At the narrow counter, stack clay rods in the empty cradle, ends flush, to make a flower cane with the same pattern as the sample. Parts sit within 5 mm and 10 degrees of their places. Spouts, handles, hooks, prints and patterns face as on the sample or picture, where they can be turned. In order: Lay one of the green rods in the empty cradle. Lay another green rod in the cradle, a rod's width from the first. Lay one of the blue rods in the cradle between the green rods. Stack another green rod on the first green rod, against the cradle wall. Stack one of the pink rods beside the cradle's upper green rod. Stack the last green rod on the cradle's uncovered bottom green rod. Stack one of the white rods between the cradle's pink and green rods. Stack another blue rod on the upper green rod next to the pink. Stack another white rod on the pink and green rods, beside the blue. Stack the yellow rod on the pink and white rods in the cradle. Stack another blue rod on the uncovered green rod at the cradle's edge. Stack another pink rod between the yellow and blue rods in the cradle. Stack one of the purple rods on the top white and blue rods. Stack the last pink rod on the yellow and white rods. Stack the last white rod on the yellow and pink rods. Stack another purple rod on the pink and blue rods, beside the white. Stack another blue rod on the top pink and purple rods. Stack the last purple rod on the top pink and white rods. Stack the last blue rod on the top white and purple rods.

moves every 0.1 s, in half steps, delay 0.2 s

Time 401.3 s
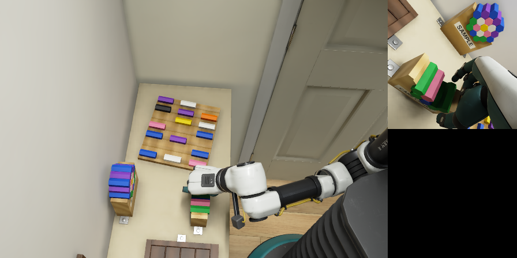C559 R513743349501596529400500505042t515508625i515585625m506544573r491539563l479539558e613707350

R496472565494506501500r500501501
R495504594492508501500r500501501
R493524610490508500500
R495528614490508500500
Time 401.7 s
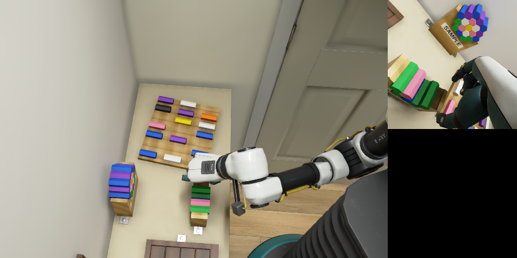C559 R512736359501597526400499508042t515508625i515585625m506544574r490540565l478539559e611703370

R501524608492508501500
R509520607492508501500
R518516609490508503500
R524512611490508503500
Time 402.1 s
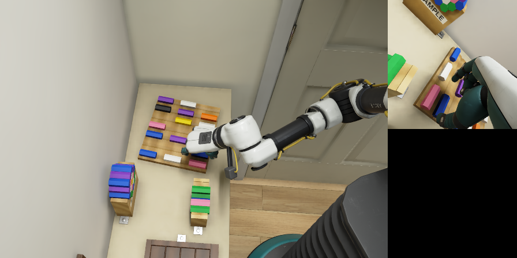C559 R512741379502598520401500513042t515508625i515585625m506544574r490540566l479539560e610689394

R522508594492508501500
R517506578494508501500
R514508558494506501500
R512510544496504499500
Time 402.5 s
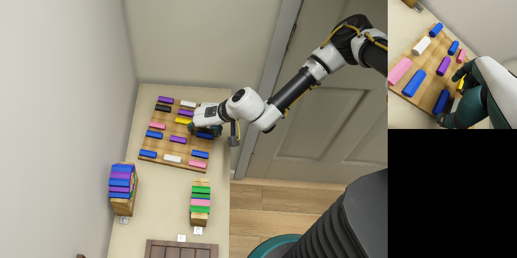C559 R516745401502599514402499518042t515508625i515585625m506544574r490540566l479539560e605658417

R508508529
hold
hold
hold
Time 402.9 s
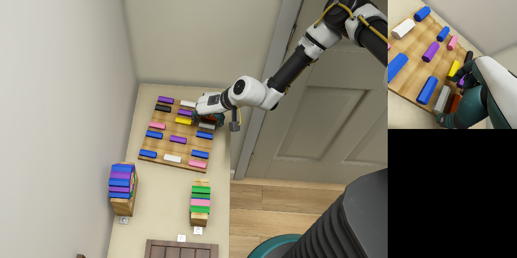C559 R518747411502599511402500521042t515508625i515585625m506544574r490540566l479539560e598646421

R499510502
R499526502t500503500i500495500
R500532497499500502500
R501522496t500503500i500495500
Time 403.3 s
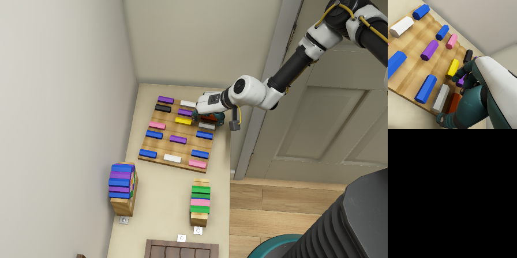C559 R518748412502599511402500521042t515508625i515585625m506544574r490540566l479539560e601649421

R500512497t500503500i500495500
R500504497t500503500i500495500
Rt500503500i500495500
Rt500499500i500499500
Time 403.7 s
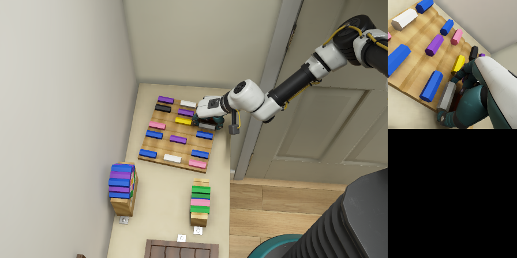C559 R518754411502599510402500521035t515511625i515579625m506544574r490540566l479539560e608663415

R500488500t500504500i500496500l500500499
R500476497t501507499i501493499m500500497r500500497l501500497
R498466489
R498464479t501508499i501492499m500500497r500500497
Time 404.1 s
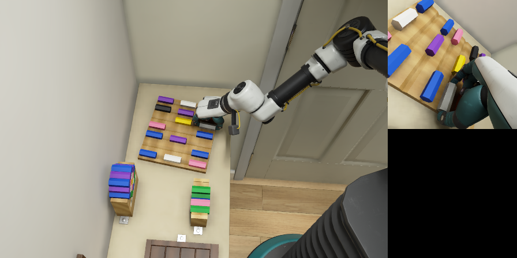C559 R518753412502599510402500521034t515512625i515577626m506544574r490540566l478539559e607659417

R497462478m500500497r500500497l500500498
R497464458500498500500m500500497l500500498
R494468428500494500500m500500497r500500497l500500498
R492472404500494500500m500500497r500501497l501501498
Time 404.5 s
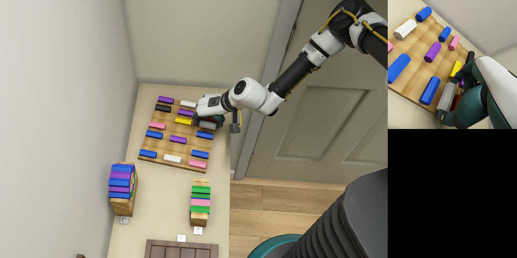C559 R518747409501599510402499521032t515513624i515576625m506544570r490540562l479539556e601649420

R492474394500494500500
R493476392500492500500m500500497l500501498
R492476394500492500500
R489478394501492498500t500508500m500501499r500501499l500501499
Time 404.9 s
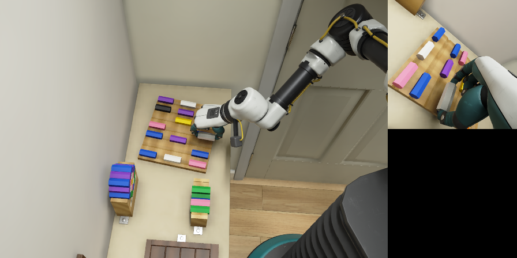C559 R517741390501599510401499517032t515513624i515576625m506544566r490541559l479540554e608667413

R488478393501492498500
R489480394500492500500
R491480396500492500500
R492482401500492500500
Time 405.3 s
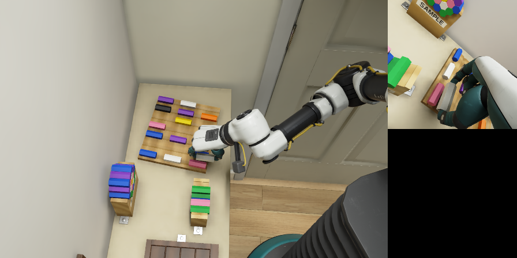C559 R515737369501599510401500512033t515513625i515576625m506545565r490542558l479541552e613693389

R493486410500494500500
R494498431500496500500
R496512455
R498516476500498500500
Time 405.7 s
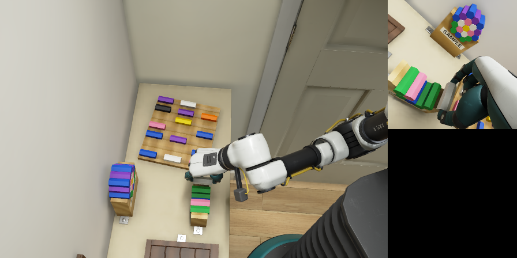C559 R513734349500599510400499507033t515513625i515576625m506545565r490542558l479541552e612705361

hold
hold
R501498498
hold
